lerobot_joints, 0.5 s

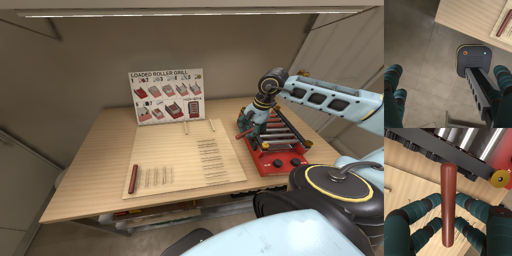R joints 64 105 -61 124 -82 88 19, 334 -423 161, 3 1 -100, -100 -3 -3, 14, tips 19 -14 131, 19 16 131, -19 15 131, -19 -15 130. L joints 6 126 22 105 134 -103 116, 349 339 388, 0 0 -100, 0 -100 0, 112, tips 19 66 131, 19 -66 131, -19 -66 131, -19 66 131. Torso joints 718. Base. Head -28 46. Camera 123 -39 560, 61 -33 -72, -48 -88 0
{"right_j1.pos": 64.3, "right_j2.pos": 105.2, "right_j3.pos": -60.9, "right_j4.pos": 124.5, "right_j5.pos": -82.3, "right_j6.pos": 88.1, "right_j7.pos": 19.0, "right_grip.pos": 12, "right_thumb_x.pos": 18.7, "right_thumb_y.pos": -14.2, "right_thumb_z.pos": 130.7, "right_index_x.pos": 18.6, "right_index_y.pos": 15.7, "right_index_z.pos": 130.7, "right_middle_x.pos": -18.6, "right_middle_y.pos": 15.1, "right_middle_z.pos": 130.8, "right_ring_x.pos": -18.6, "right_ring_y.pos": -14.8, "right_ring_z.pos": 130.4, "left_j1.pos": 6.3, "left_j2.pos": 126.5, "left_j3.pos": 22.0, "left_j4.pos": 105.5, "left_j5.pos": 134.1, "left_j6.pos": -103.2, "left_j7.pos": 116.2, "left_grip.pos": 100, "left_thumb_x.pos": 18.6, "left_thumb_y.pos": 66.1, "left_thumb_z.pos": 131.1, "left_index_x.pos": 18.6, "left_index_y.pos": -66.1, "left_index_z.pos": 131.0, "left_middle_x.pos": -18.6, "left_middle_y.pos": -66.1, "left_middle_z.pos": 131.0, "left_ring_x.pos": -18.6, "left_ring_y.pos": 66.1, "left_ring_z.pos": 131.0, "t1.pos": 718.2, "forward.pos": 0.0, "left.pos": 0.0, "turn_left.pos": 0.0, "pan.pos": -28.4, "tilt.pos": 45.8}

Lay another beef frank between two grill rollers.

{"right_j1.pos": 62.0, "right_j2.pos": 112.8, "right_j3.pos": -63.5, "right_j4.pos": 102.9, "right_j5.pos": -79.9, "right_j6.pos": 87.5, "right_j7.pos": 13.6, "right_grip.pos": 0, "right_thumb_x.pos": 18.7, "right_thumb_y.pos": -5.8, "right_thumb_z.pos": 127.7, "right_index_x.pos": 18.6, "right_index_y.pos": 2.0, "right_index_z.pos": 125.5, "right_middle_x.pos": -18.6, "right_middle_y.pos": 2.1, "right_middle_z.pos": 125.8, "right_ring_x.pos": -18.6, "right_ring_y.pos": -3.0, "right_ring_z.pos": 125.6, "left_j1.pos": 6.2, "left_j2.pos": 126.5, "left_j3.pos": 22.0, "left_j4.pos": 105.4, "left_j5.pos": 134.1, "left_j6.pos": -103.2, "left_j7.pos": 116.2, "left_grip.pos": 100, "left_thumb_x.pos": 18.6, "left_thumb_y.pos": 66.1, "left_thumb_z.pos": 131.1, "left_index_x.pos": 18.6, "left_index_y.pos": -66.1, "left_index_z.pos": 131.0, "left_middle_x.pos": -18.6, "left_middle_y.pos": -66.1, "left_middle_z.pos": 131.0, "left_ring_x.pos": -18.6, "left_ring_y.pos": 66.1, "left_ring_z.pos": 131.0, "t1.pos": 718.0, "forward.pos": 0.0, "left.pos": -0.1, "turn_left.pos": 0.0, "pan.pos": -28.3, "tilt.pos": 45.8}
